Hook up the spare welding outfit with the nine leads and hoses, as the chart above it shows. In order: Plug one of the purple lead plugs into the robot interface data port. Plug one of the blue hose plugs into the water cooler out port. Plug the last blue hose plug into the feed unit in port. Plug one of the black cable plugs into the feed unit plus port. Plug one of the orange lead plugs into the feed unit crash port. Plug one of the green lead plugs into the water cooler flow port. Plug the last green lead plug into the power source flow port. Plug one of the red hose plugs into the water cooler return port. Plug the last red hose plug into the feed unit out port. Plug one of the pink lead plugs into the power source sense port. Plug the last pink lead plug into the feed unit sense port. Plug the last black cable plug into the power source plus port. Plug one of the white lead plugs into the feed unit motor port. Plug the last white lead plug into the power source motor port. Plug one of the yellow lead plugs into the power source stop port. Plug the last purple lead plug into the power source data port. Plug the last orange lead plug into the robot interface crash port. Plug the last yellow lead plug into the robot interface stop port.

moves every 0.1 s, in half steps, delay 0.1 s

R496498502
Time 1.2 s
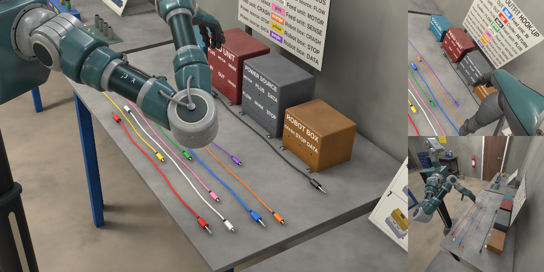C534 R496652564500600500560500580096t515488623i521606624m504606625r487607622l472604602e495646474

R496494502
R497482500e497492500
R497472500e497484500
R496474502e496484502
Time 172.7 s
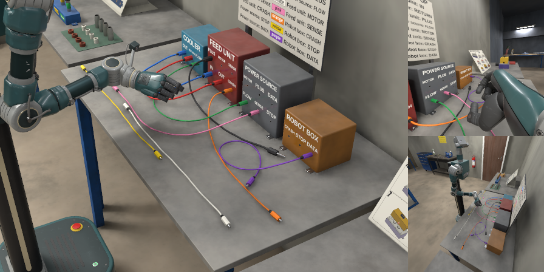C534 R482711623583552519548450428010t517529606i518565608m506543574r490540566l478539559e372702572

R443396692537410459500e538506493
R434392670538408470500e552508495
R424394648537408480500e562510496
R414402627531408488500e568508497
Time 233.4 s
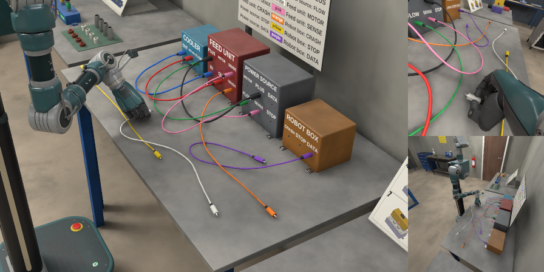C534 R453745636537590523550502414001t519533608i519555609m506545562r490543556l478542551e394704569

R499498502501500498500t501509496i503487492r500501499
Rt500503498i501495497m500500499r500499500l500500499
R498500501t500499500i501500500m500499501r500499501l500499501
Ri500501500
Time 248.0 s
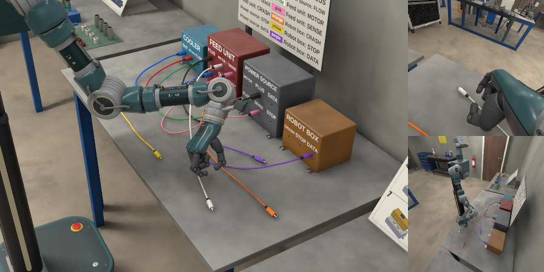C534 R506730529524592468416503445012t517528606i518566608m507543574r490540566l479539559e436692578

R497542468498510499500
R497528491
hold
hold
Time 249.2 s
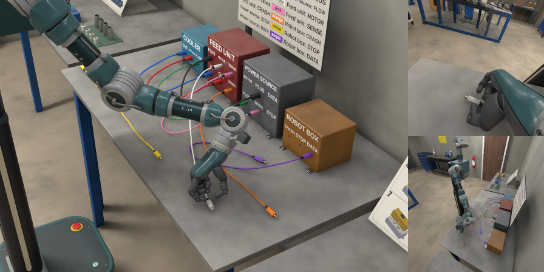C534 R506743522515591462405502468013t517527606i518567608m507543574r490540566l479539559e446685575

R495520503500502500500
R496510501
hold
hold
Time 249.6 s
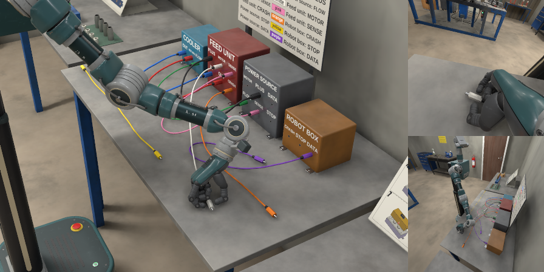C534 R506747522514591461405502470013t517527606i518567608m507543574r490540566l479539559e447684574

Rt500504500i500496500
Rt500505500i500495500
hold
Ri501495500
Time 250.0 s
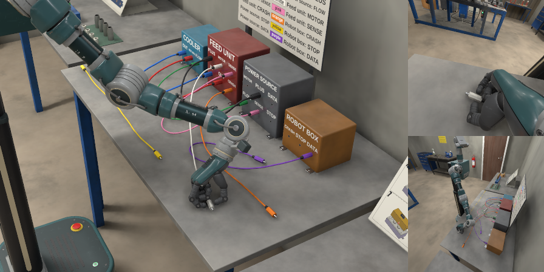C534 R506747522514591461405502470009t517529606i518564608m507543574r490540566l479539559e448684574

Ri501495500
Rt500502500
Rt500503500i500495500
Rt500502500i500499500
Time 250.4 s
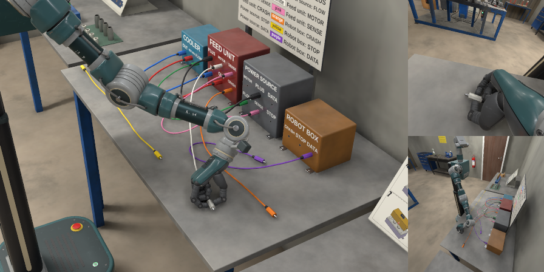C534 R506747522514591461405502470004t518532606i519559608m507543574r490540566l479539559e448684574

Rt501509496i502491495m500500499r500500498l500500499
Rt502518490i504483489m500500497r500500497l500500497
Rt503523486i505479485l501500497
Ri504480486m500500497r500500497
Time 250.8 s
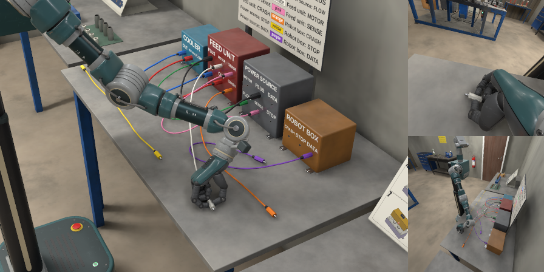C534 R506747522514591461405502470001t518534605i519557607m507543573r490540564l478539558e448684574

Rt503523486i505479486m500500497r500500497l501501498
Ri505479485m500500497l500500498
Rm500500497r500500497l500500498
R498496501m500500497l500500498
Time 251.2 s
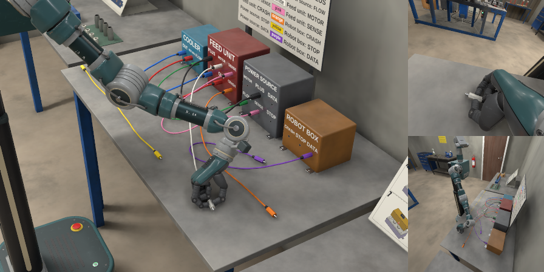C534 R506747522514591461405502470000t518535606i519557607m507543569r490540561l479540555e448684574

R498484501m500500497r500501497l500501498
R498466506500498500500t502520487i504480486m500500497l500501498
R499446518500490500500t502516491i504483490m500500497r500501497l500501498
R501434540501478498500t501512494i503487493m500500497l500501498
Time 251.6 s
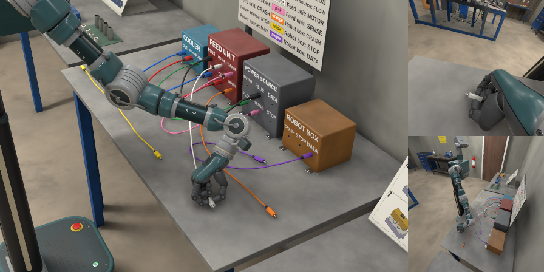C534 R506742523514591462405502469000t518535606i519557607m507543565r491541558l479541552e445686576

R503432568501466498500m500501498r499501498e457530554
R503436587501458498500t501514492i503485491l500501499
R505450595501454498500t502517490i504483489m500502500r499502500
R505466595501452498500t502519488i504481487
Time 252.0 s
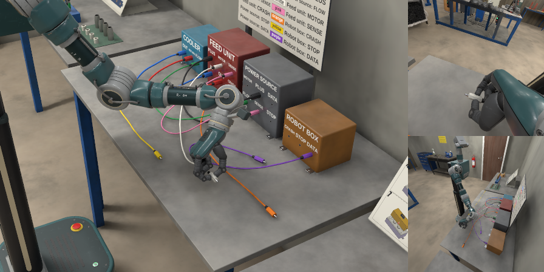C534 R508730535523591466414503449001t518535606i518557608m507544562r490542556l478542551e438691585

R505476593500452500500t503521486i505479485r500501500
R506480592500452500500t503522485i505478484
R505482589501452498500t502518489i504482488m500500499
R503484589501454498500t501514492i503486491m500500498r500501498l500500499
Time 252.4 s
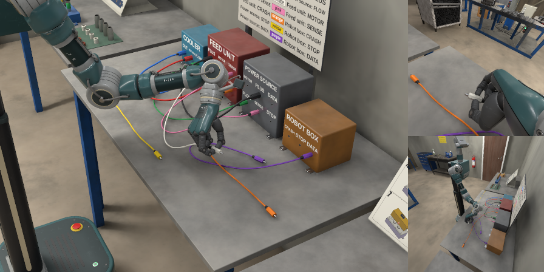C534 R510724556534591477437504423001t518535606i518557608m507546562r490543556l478542551e427696593

R503486587502454499500t501510495i502489494m500500499e466512502
R506486585502452499500r500501499e475512486
R506484585502452499500t502512493i503488492m500500501r500500501l500500501e483512474
R503484587502454499500t502514492i503486491e487508481
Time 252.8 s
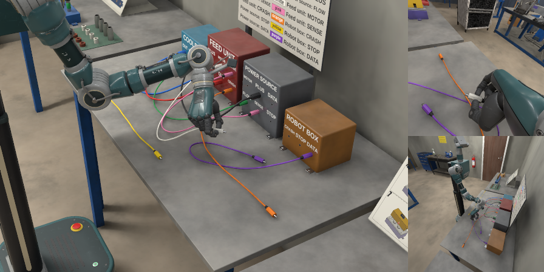C534 R512721575541591490467505406002t517534606i518557608m507546561r490544554l478542550e420698595

R503484587502454501500t502512493i503488492
R507484590502452501500t501510495i502489494l501500500
R505486593502452499500
R505486595502454499500e502500499
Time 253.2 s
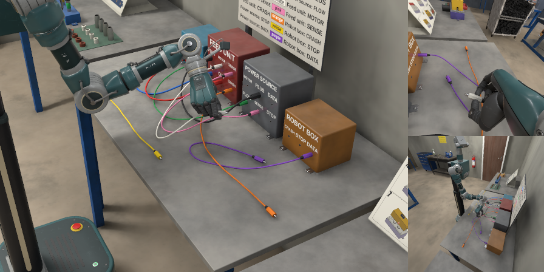C534 R514717594541591506501505400002t518534606i518557608m507546562r490544556l478542551e417700593

R507486600500454500500e522498475
R512492600500454500500t501512493i503488492e544492459
R517506595502458501500t501515492i503485491e555486456
R524518580502466501500t502517490i504483489e557480463
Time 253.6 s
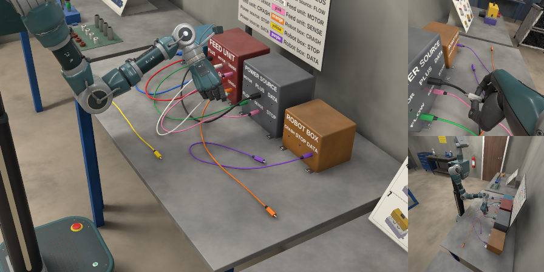C534 R516715616537591519535505406002t518534606i518557608m507546562r490544556l478542550e421699590

R524526551502480501500t502520488i504481487e548480473
R520526523t503522486i505480485e535484481
R511514505502498499500t503523485i505479484
hold
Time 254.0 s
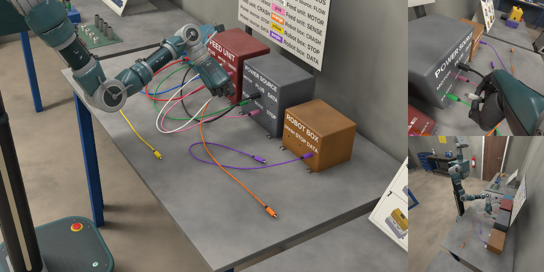C534 R521721628533591525550506413001t518535606i519557608m507546562r490544556l478542550e431695584

Rt502519489i504482488
Rt501514492i503486491m500500499r500501499l500500499
R503498503t501510495i502489494
R519496514499504504500r500500499e534480512
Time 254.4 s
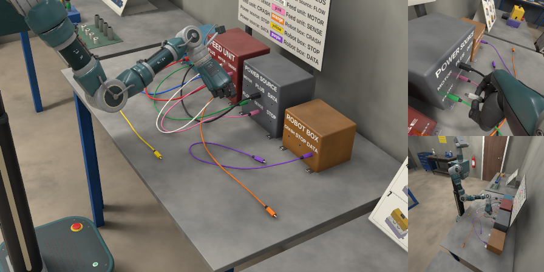C534 R522721628534591526550506414002t517535606i519557608m507546562r490544555l478542550e431695584

R533494522496506505500m500500501r500499500l500500501e552468522
R538492520497506503500t502512493i503488492e546468528
R526494516499506504500t501511494i502489493e529478528
R510494509
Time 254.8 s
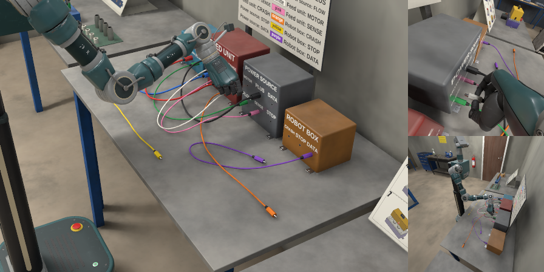C534 R528720632532592524547506412002t517534606i518557608m507546562r490543555l478542550e439690587

R501496502
hold
hold
hold
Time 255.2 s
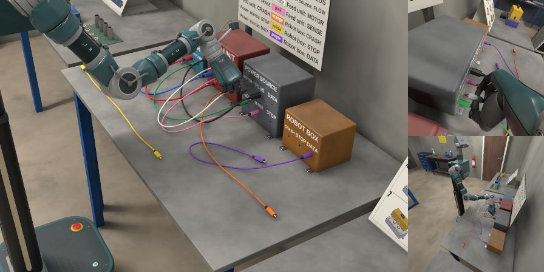C534 R530720633531592523546507411002t517534606i518557608m507546562r490543555l478542550e440689589

R501498504499500498500
R505498506499502498500
R508498509
R508498507
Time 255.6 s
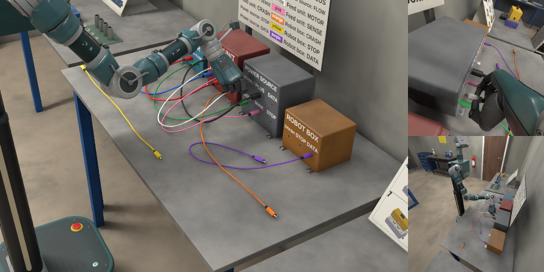C534 R531720633532592522545506411002t517534606i519557608m507546562r490543555l478542550e441688591

R506498508500502500500
R504498507500504500500t502512494i503488493
R506496508500506500500t503514493i503486491r499500501
R506494508500506500500t503516491i504484489
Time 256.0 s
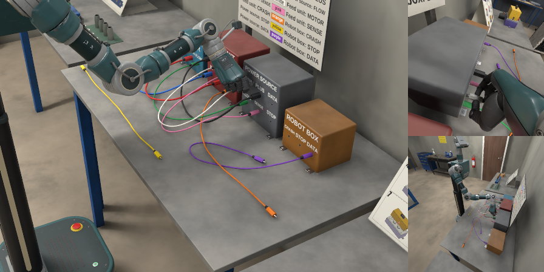C534 R532720634532592522543506410002t516535606i518557608m507546562r490543555l478542550e442687592

R505496510t504519489i504482487
R505498512500504500500t505521487i505480486
R507498512t505523486i505478484
R507498511501502498500
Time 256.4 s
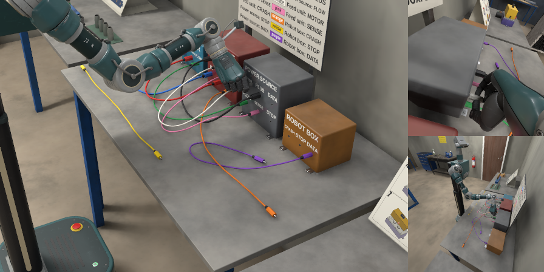C534 R533720635533592520539506408001t516535605i519557607m507546562r489543556l477542551e443686595

R510498509501502498500
R510496507
R510492509500502500500
R506492508
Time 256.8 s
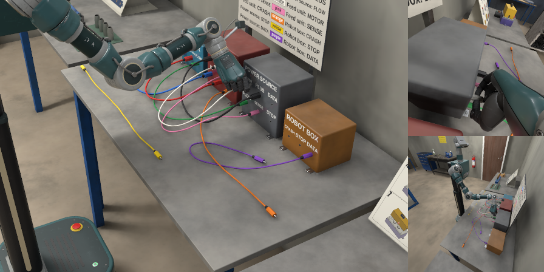C534 R534720635533592519538506408001t515535606i519557607m507546562r489543556l477542551e444685596

R505494510
hold
hold
R500498506t505517490i504482489
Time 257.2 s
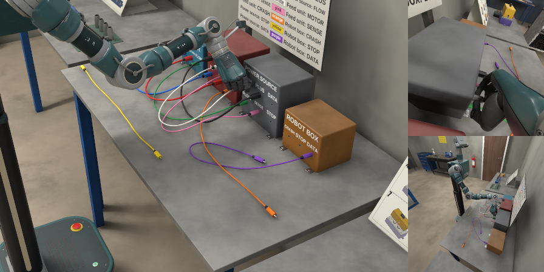C534 R534720635533592519537506407001t515536606i519557608m507546562r489543556l477542551e444684597

R498498501498500499500t502506497i501493497
Rt500499500i500500501
R498496501t500499500i500501500
R492476500t500498500i500501499
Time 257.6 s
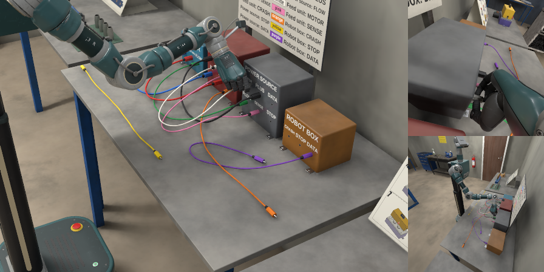C534 R534719635533592519537505407003t515534606i518559609m507546562r489543556l477542551e444685597

R480458490500502500500t500497500i500501499
R450456466501512498500t500494502i500505499m500499502r500499501l500499501
R422472439501522498500t501496500i499506500m500498506r500500503l501498505e463534456
R410496425499530498500t502498500m500498507r500499504l501499503e452540450
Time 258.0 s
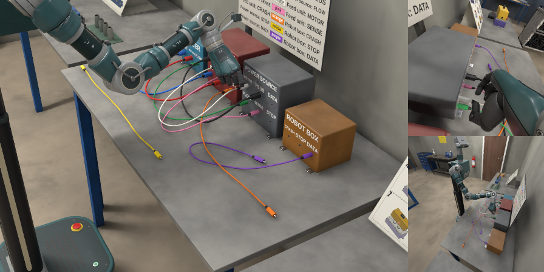C534 R527712631535592517532505405009t515530607i518562608m507545563r489543557l477542551e442687594

R409514422499534498500m500499507r501497505l501498505
R408528424499536498500m499500506r501498505l500500503
R408532424498538499500t501500500r500499504
R408534424496540499500m500500503r500501503l501500502e408536500
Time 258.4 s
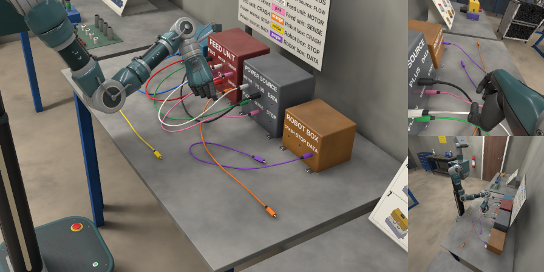C534 R508716614540591508508505400010t517529606i517565608m506543572r490540563l478540557e429696584

R410534425497542497500r500500502l501500501e392534520
R407534426496540499500r500500502e392528520
R408534424496540499500l500500501e401518510
R410536423496538499500e408512500
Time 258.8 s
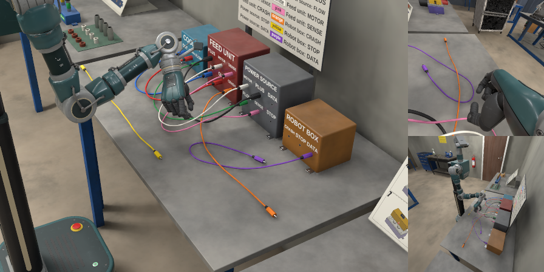C534 R489723598541591495480504402010t517529606i517566608m507543574r490541565l479540558e408703585

R412538424496536499500
R419540430496532499500l500499501e428504476
R429542443496526499500e443500466
R456542466498516499500e470498468
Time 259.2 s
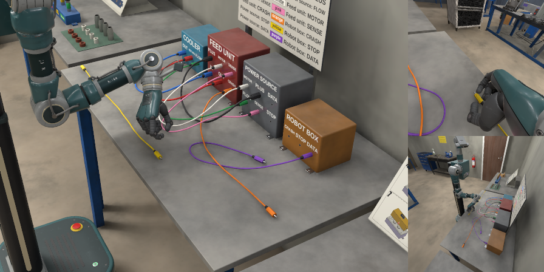C534 R471731582540590484456503410010t517529606i517566608m507543574r490541566l478539559e390705583

R481538486498508499500l501500500e489498482
R495524496
hold
R498500501
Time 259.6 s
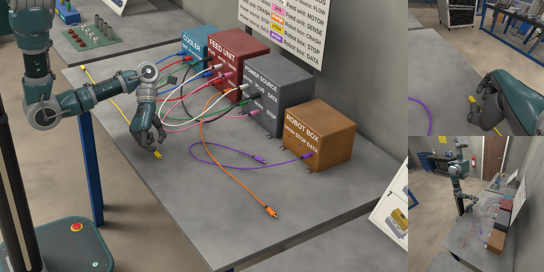C534 R467738579539590481451502413010t517529606i517566608m507543574r490541566l479539559e385704578

hold
R498502501t500497500i500502500
R498514501i500503500e505502491
R498526501502502501500t500497500e505502489
R498532499501502502500
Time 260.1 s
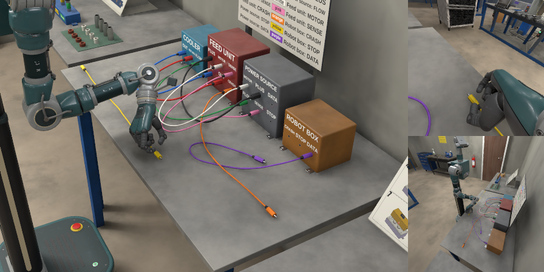C534 R467741579539590481451503413015t517526606i517568608m507543574r490541566l479539559e386705577

R498532499
R498526499
R498518499
hold
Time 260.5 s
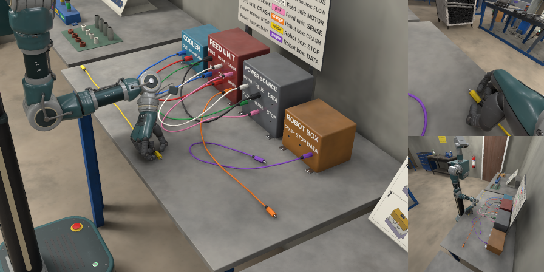C534 R468746579538591481450502413015t517526606i517569608m507543574r490541566l479539559e386705578

hold
Rt500503500i500498500
Rt500505500i500495500
hold
Ri500496500
Ri501496500
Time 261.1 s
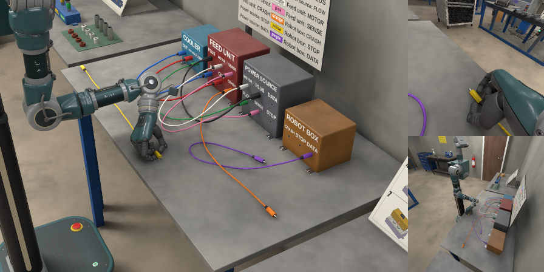C534 R467747579538591481450502413009t518530606i518564607m507543574r490541566l479539559e386705578

Rt500501500i501496500
Rt500502500i500496500
Rt500503500i500496500
Rt500499500i499500500
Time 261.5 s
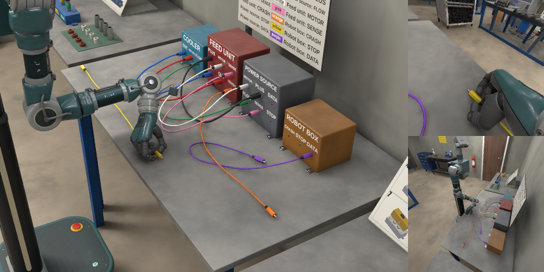C534 R467747579538591481451502413006t518531606i518561607m507543574r490541566l479539559e386705578

Rt501508496i502492496m500500499r500500499l500500499
Rt502517491i503484490m500500497r500500497l500500497
Rt503523487i505480486
Rt502517491i502485490m500500497r500500497
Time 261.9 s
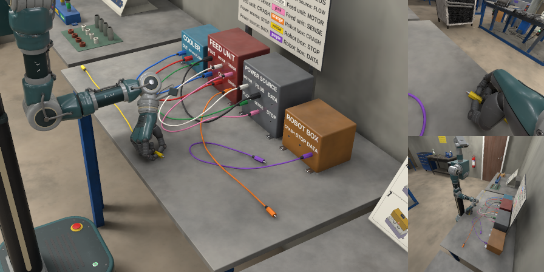C534 R467747579538591481451502413001t518535604i520558606m507543572r490541564l479539558e386705578

Rt502514495i501486493m500500497r500500497l501501498
Rt502509498i502490496m500500497l501501498
Rt502508497m500500497r500500497l501501498
Rt502510495i500489493m500500497r500500497l500500498
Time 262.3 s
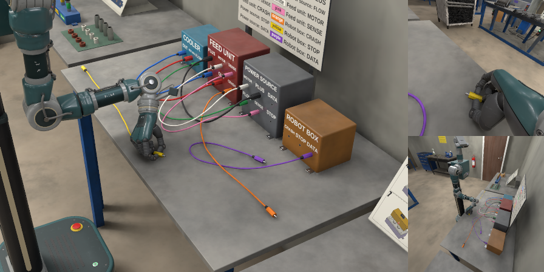C534 R467747579538591481451502413000t517535605i521558608m507543569r490541561l479540555e386705578

Rt503512493i500486491m500500497l500500498
R498498501t502509496i499490494m500500497r500501497l500500498
R498488501m500500497l500501498
R501472502m500501498
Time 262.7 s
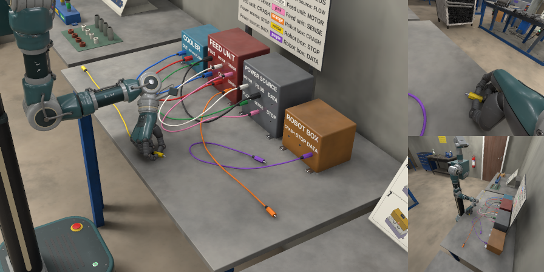C534 R467746579538591481451502413001t517535605i518558607m507543565r490541558l479540553e386705578

R515452505502494499500r499501499l500501499
R533436508504484499500e530500484
R560432516507472498500e549500477
R583438523511462499500m500501499r500501499e565498480
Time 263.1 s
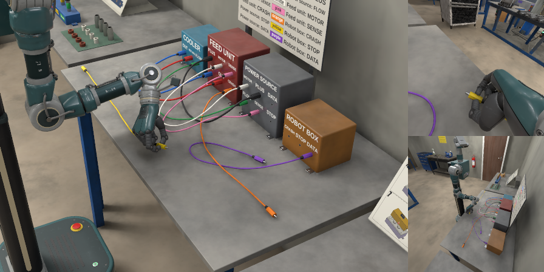C534 R473736580539591486458505409001t517535606i518558607m507544563r490542557l478542551e392705575

R594456526511456499500e568496483
R599472525511454499500r500501499e566492482
R599486525513454500500t503512494i503488493e564488482
R597494525515454500500t503514492i503486491e564486482
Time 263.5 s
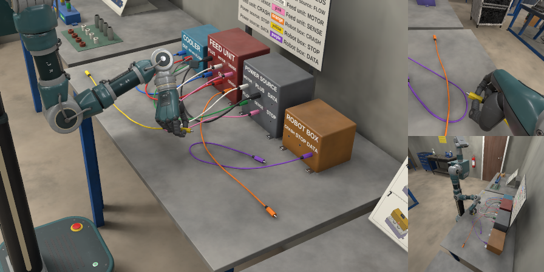C534 R491728585541591504484511402002t517535606i518558607m507545562r490543556l478542551e403704573

R597500525512454502500t503516491i502484489e564484482
R599502525511454503500t504519489i499482487e569480485
R603504527511454503500t505520488i503480486e574474489
R605510527511454503500t504521487i504480485e577470494
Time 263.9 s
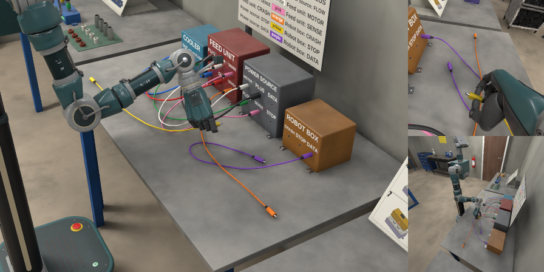C534 R512727591535591524517519403001t517535605i519557607m507545562r490543556l478542551e417700569

R598522527510458503500t504521487e574468503
R588532528509466505500e567466512
R560534524506480502500
R535530517502492499500
